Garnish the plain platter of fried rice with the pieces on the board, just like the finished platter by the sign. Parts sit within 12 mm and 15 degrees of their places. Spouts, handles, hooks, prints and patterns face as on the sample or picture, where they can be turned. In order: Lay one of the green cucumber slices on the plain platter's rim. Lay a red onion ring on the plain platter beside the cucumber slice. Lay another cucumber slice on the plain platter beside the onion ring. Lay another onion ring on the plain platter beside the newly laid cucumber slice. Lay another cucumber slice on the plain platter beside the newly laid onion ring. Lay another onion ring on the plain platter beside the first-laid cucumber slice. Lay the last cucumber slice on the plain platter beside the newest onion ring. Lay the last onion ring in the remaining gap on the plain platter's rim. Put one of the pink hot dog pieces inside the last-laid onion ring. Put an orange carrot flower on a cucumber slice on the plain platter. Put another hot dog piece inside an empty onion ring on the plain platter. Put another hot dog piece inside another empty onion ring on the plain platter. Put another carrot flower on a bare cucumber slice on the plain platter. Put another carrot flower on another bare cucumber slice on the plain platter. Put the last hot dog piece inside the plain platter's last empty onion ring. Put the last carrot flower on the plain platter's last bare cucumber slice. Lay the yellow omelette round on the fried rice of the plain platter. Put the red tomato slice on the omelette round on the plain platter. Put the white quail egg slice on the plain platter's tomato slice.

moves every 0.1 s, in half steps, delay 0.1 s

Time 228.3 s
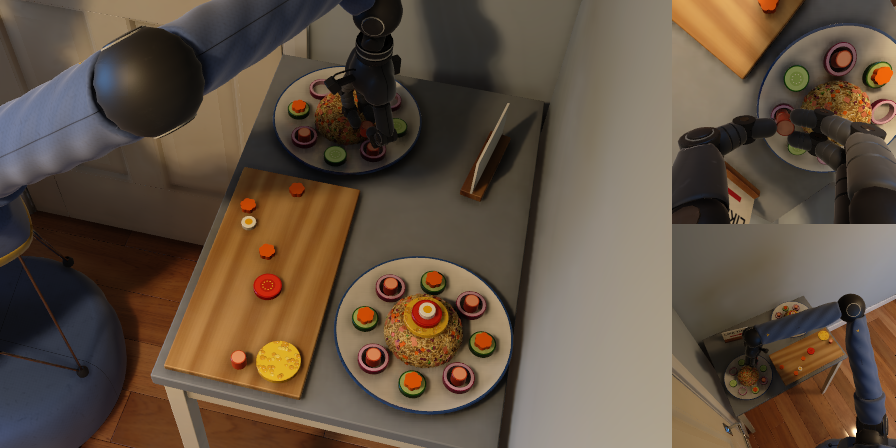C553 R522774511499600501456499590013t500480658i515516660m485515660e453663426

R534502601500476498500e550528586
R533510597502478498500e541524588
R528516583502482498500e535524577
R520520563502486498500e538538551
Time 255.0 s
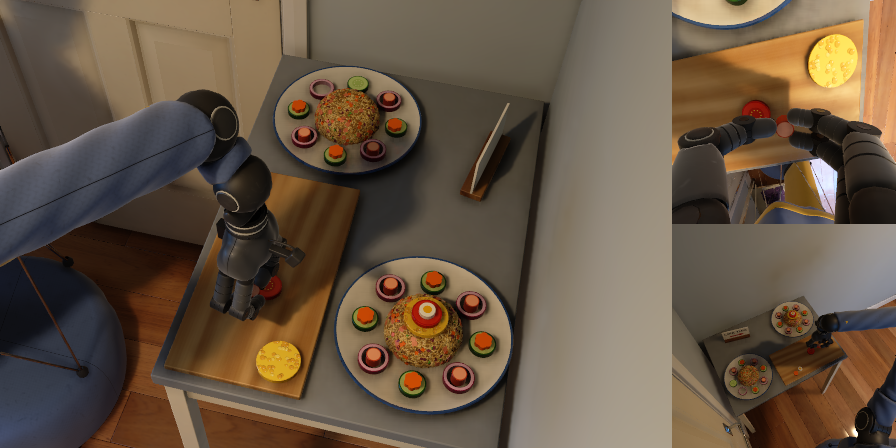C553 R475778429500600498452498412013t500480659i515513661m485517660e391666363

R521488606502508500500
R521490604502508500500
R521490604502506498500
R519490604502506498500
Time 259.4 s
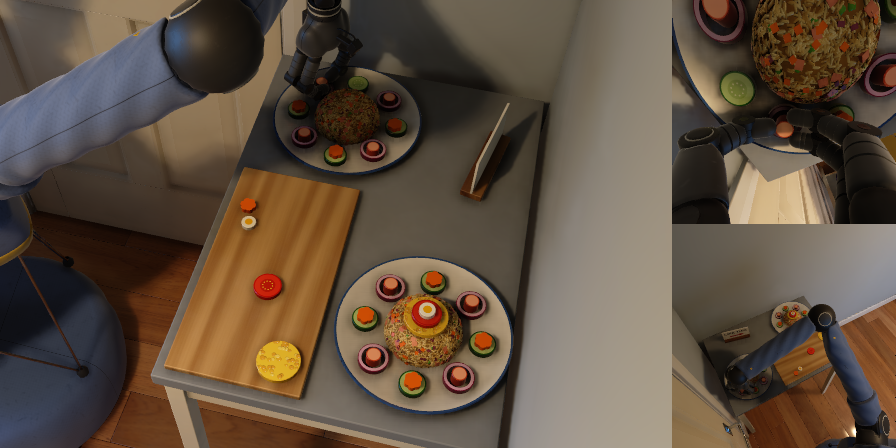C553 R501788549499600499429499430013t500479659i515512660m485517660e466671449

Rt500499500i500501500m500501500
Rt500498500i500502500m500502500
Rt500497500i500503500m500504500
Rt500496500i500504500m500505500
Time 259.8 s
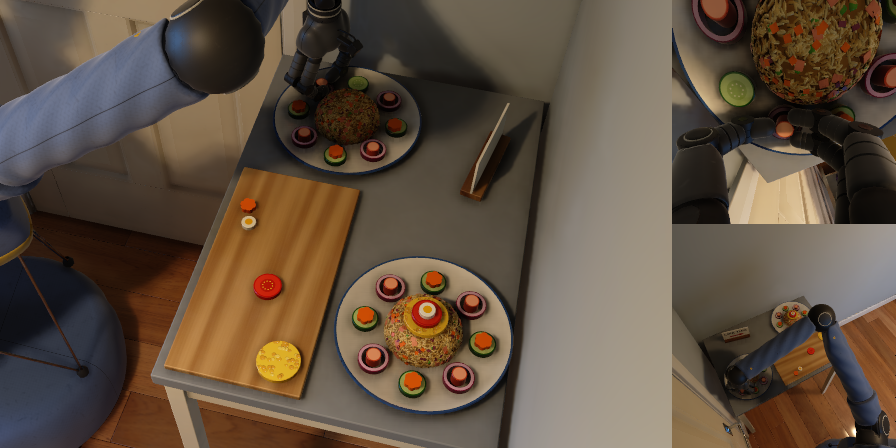C553 R501788549499600499429499430016t500478659i515514660m485518660e467671449

R498486502t500495500i500510500m500506500
R496472497t500497499i500509500
R488462481500504500500i500507500
R480460461498510502500e488496461
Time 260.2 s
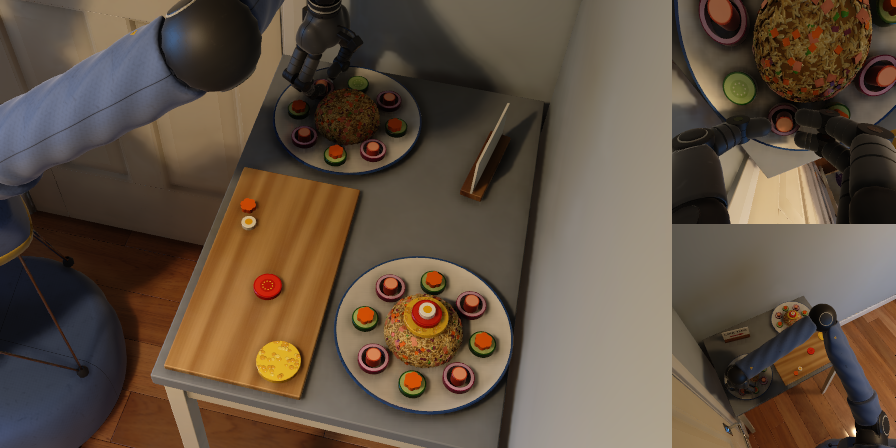C553 R501785548499600499429499430028t500473659i515523660m485524660e466670449

R468462438498516502500e486500438
R462466419498520502500e482502421
R458470407497522504500e478506410
R454478405497522504500e476512409
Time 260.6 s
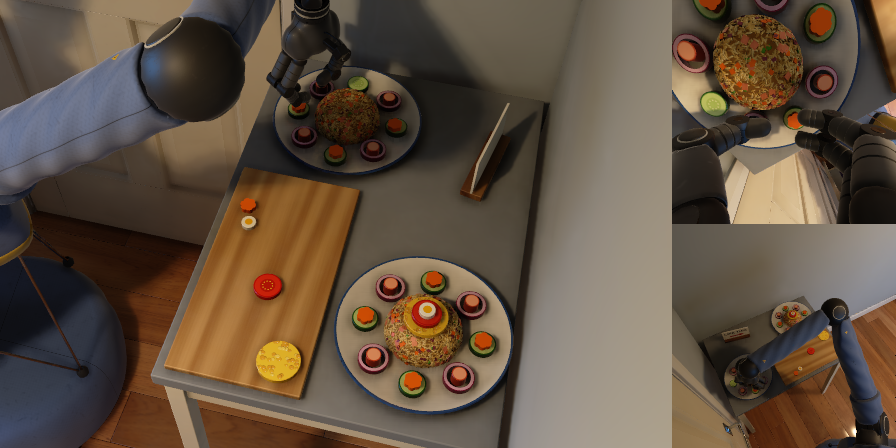C553 R494777531498600499419497441029t500473658i515525660m485525660e460669430

R454482407497524504500e478518410
R454484405495524505500e476522411
R454488405495524505500e476528411
R454490405497524505500
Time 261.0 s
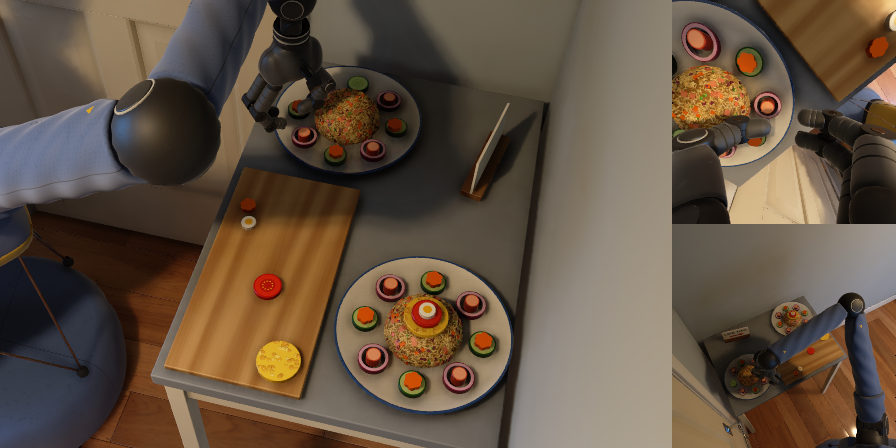C553 R485774513496600498411495454029t500473658i515525660m485525660e456672414

R456492407497522505500
R458496409497522504500e466532417
R460500416497520504500e456518426
R461504420497520505500e451510433
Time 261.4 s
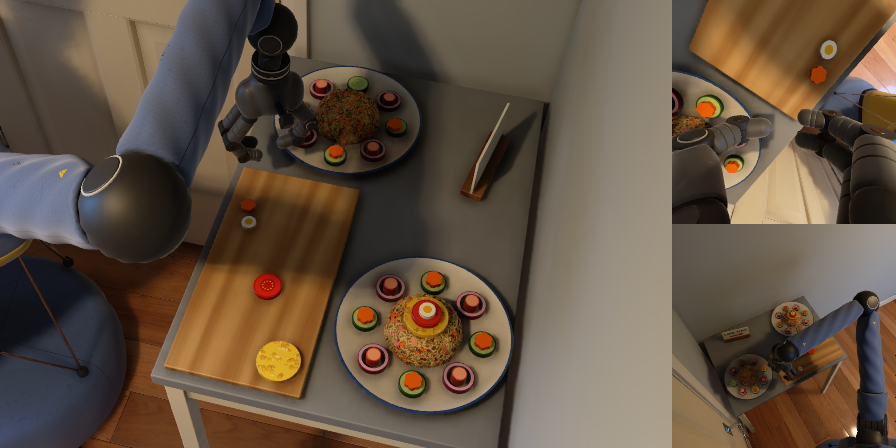C553 R477773493493600499405493470029t500473658i515525660m485525660e449679394

R464512427495518503500e449504440
R470524439495516503500e453498453
R478528457498510502500e461492470
R490528480498504502500e480492488
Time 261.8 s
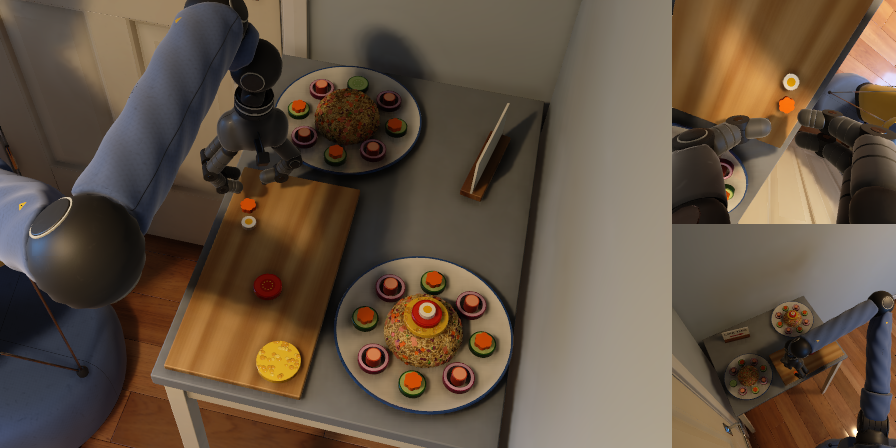C553 R470779478490600499402490482029t500473658i515525660m485525660e436680379

R495520495e494494499
R498510502
hold
hold
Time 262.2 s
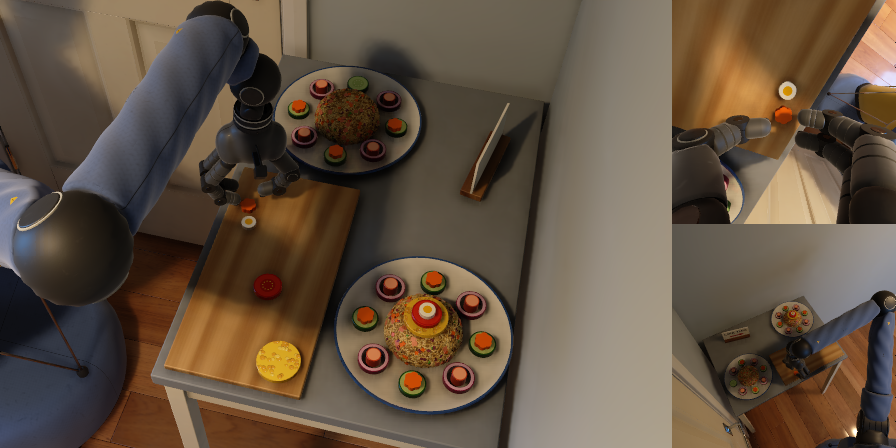C553 R469782477490599498402489483029t500473658i515525660m485525660e435678380

R498520500500496500500e500496502
R498540502500490500500e498484510
R499538504e498484510
R498524502e497492505
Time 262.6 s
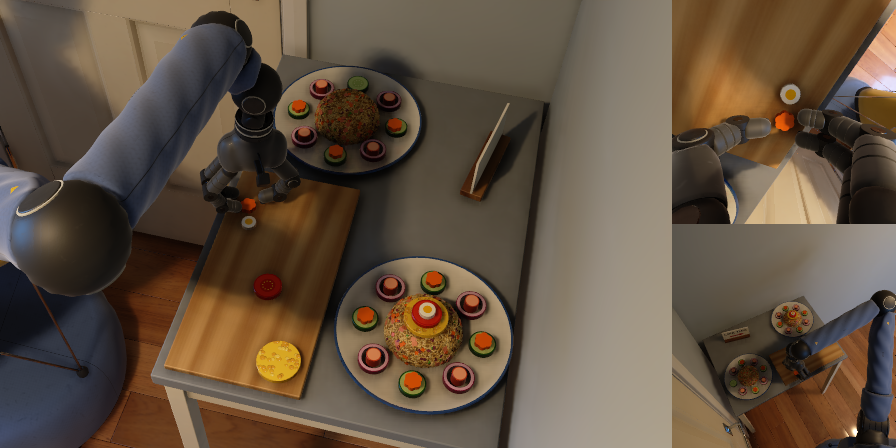C553 R469787477489599497403489479029t500473658i515525660m485525660e435676382

R498510500e496500497
Rt500500501
hold
hold
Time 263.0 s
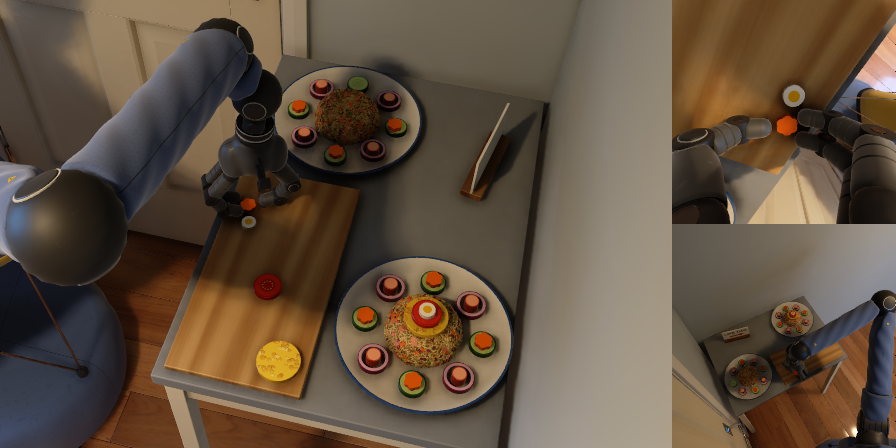C553 R470790477490599498403490478029t500474658i515525660m485525660e434674383

R494500499500500500500t500504501i500496500m500496500e496498499
Rt500504501i500495500m500495500e491488502
Rt500504501i500495500m500495500
R496498501t500503501i500495500m500495500
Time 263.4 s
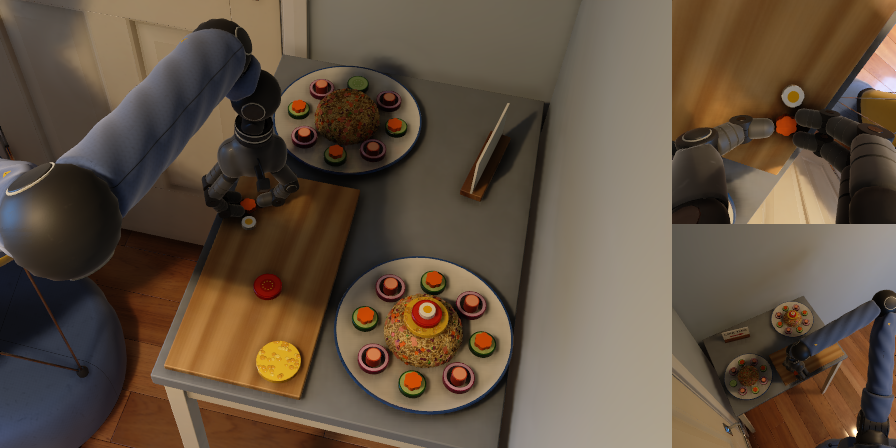C553 R469790477490599498403490478020t500478658i515521660m485521660e433671384

Ri500495500m500495500
Rt500503500i500495500m500495500
Rt500498500i500501500m500498500
Rt500500499i500499499m500499499
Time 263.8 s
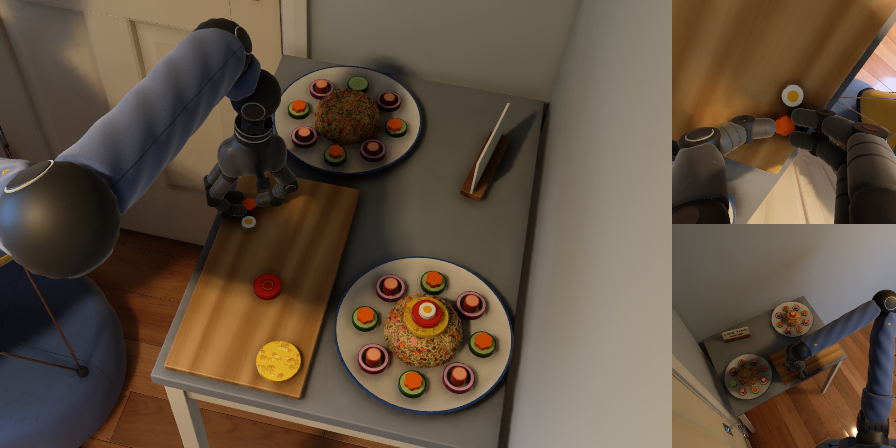C553 R469789477490599498403490478016t500479659i515518661m485517661e432671384

hold
Rt500502499i500498499m500499499
Rt500502500
hold
R498490500e492492500
R499480504e484478509
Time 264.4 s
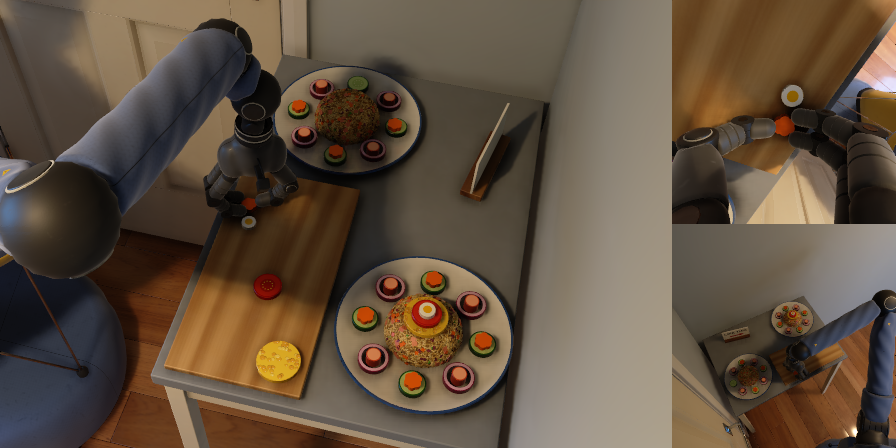C553 R469790477490599498403490478016t500479658i515518660m485517660e433671384

R507466518500502500500e490470520
R519460535500506500500
R537460557500510500500e524476552
R548466575500512500500e544486564
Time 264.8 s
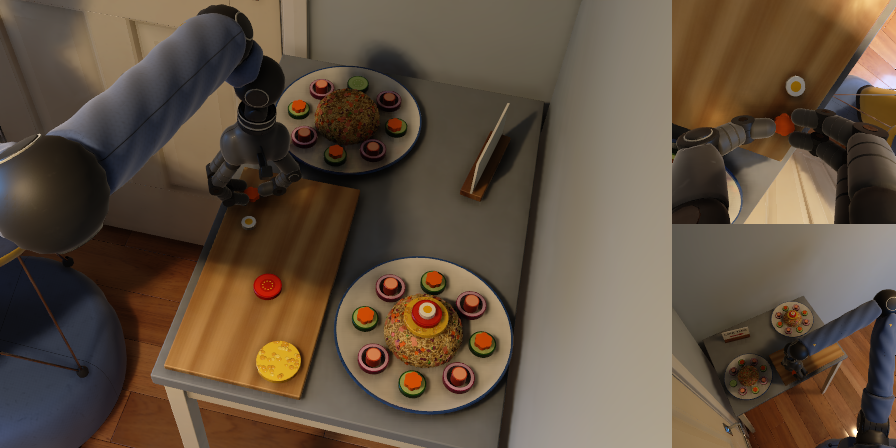C553 R472784481490599498403490480016t500479658i515518660m485517660e431665389

R554470585500514500500e548486573
R554476585502514500500
R554478585502514498500
R556480585502516498500e546500573
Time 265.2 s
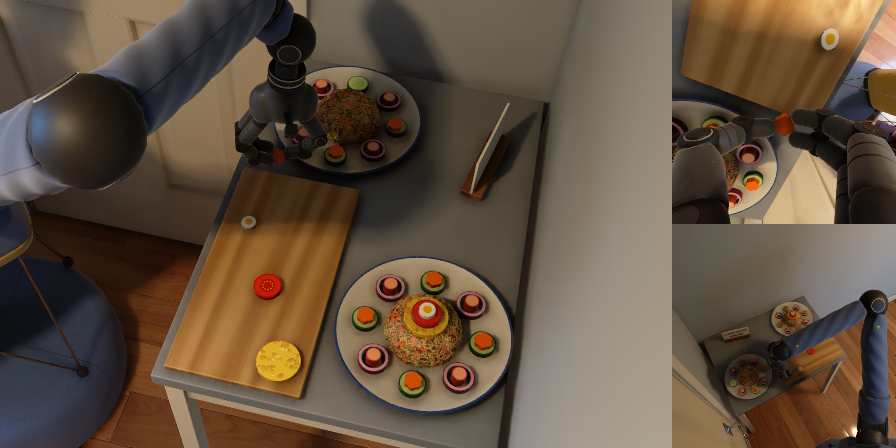C553 R483778498489599498401489490016t500479658i515518660m485517660e439660406

R555484587500516498500e553512570
R556488585500516498500e562530564
R556488585502516498500e558526567
R556492585502516498500e543514576
